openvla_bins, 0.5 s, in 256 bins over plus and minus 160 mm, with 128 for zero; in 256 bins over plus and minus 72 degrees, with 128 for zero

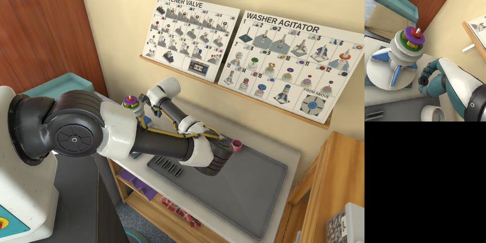R -117 -43 945, -3 73 69, -46 -62 63, 24, tips 15 27 124, 24 65 125, 7 66 125, -10 43 56, -22 42 51. Base. Camera 820, 3 -73 -68

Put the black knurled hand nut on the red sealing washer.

105 92 105 129 103 104 24 128 125 129 128 130 128 128 129 129 128 128 128 128 128 128 128 128 128
